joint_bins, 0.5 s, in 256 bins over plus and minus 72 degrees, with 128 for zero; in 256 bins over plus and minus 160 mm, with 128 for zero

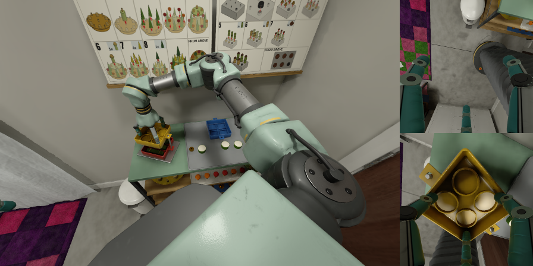R joints 96 27 -107 86 -113 90 -19, 561 -149 146, 4 -2 -100, -63 -78 -1, 114, tips 0 -67 146, 58 33 148, -54 31 150. L joints 112 61 -86 124 -114 129 -60, 369 288 336, 0 0 -100, 19 -98 0, 142, tips 0 82 147, 71 -41 147, -71 -41 147. Torso joints 400. Base. Head -39 48. Camera 88 -49 633, 52 -42 -75, -63 -78 0

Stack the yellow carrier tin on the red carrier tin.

126 128 128 127 127 126 129 255 128 129 129 128 128 128 128 128 128 128 128 128 128 128 128 128 255 128 128 128 128 128 128 128 128 128 128 128 128 128 128 128
